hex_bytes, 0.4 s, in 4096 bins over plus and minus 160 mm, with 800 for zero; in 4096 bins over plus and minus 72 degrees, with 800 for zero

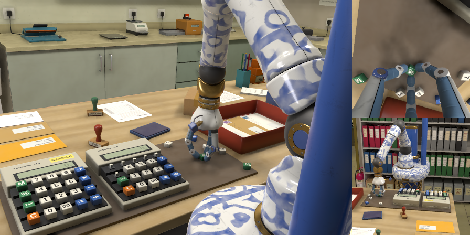R 106 460 907, -1 100 0, -51 0 86, 19, tips 0 -17 146, 16 9 146, -16 9 146. Base. Camera 487, 2 36 93, 100 -6 0

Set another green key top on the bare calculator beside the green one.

B1A7985B47F77FF9FDF75800800800800800800800800800800800800
